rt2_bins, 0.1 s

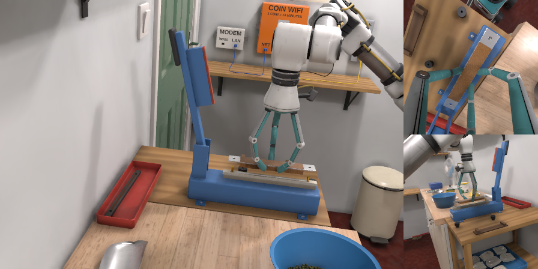R 501 158 100, 0 -1 -100, -17 99 -1, 34, tips 0 -27 199, 18 11 198, -18 12 198. Camera 438 1080 545, 23 -89 -39, -96 -28 8

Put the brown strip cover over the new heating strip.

0 128 128 128 129 129 128 228 128 128 128 128 128 128 128 128 128
